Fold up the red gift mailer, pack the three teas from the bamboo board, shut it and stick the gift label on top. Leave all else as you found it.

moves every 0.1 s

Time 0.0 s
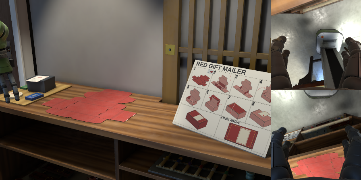C518 R371599545500600500430500572126t518426647i518574647m482574647r482426647e343564479 L319599602500600500570500428126t518574647i518426647m482426647r482574647e274563545

R499499499 L499499499
B502497502
B506490507
R501500499 B512480514
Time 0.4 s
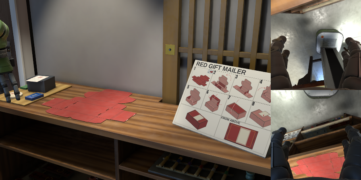C518 R372598545500600500429501571126t518426647i518574647m482574647r482426647e345563479 L319598602501600500571499429126t518574647i518426647m482426647r482574647e276562545

B519470520
B525461526
L506500499 B530454531
B533449535
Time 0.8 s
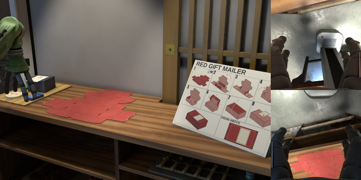C518 R389598547500600500424500565126t518426647i518574647m482574647r482426647e364564478 L332598599500600500576500435126t518574647i518426647m482426647r482574647e290562539

B535446537
B536445538
B536446538
B534448536
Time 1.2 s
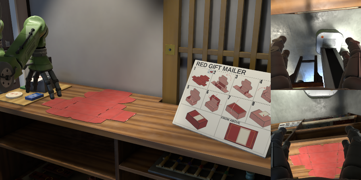C518 R410599552500600500417500556126t518426647i518574647m482574647r482426647e392564482 L347598598500600500583500444126t518574647i518426647m482426647r482574647e312562534

B530452533
B526458529
B522466523
B516476517
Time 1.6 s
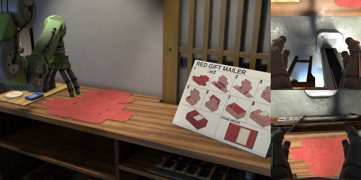C518 R425599557499600500413500549126t518426647i518574647m482574647r482426647e414563486 L359598598500600500587500451126t518574647i518426647m482426647r482574647e329562531

B509486510
hold
hold
hold
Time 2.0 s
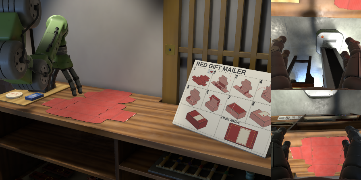C518 R425598558500600500412500548126t518426647i518574647m482574647r482426647e418563487 L359598598500600500588500452126t518574647i518426647m482426647r482574647e333562530

hold
hold
hold
hold
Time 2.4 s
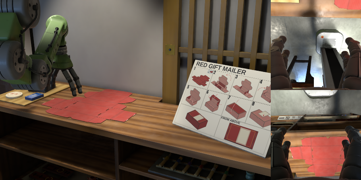C518 R426599559500600500412500548126t518426647i518574647m482574647r482426647e418564487 L359599598500600500588500452126t518574647i518426647m482426647r482574647e333562531

hold
hold
R536498505501494486500 L502503505500509500500
R574496511502488473500 L507506511500518500500
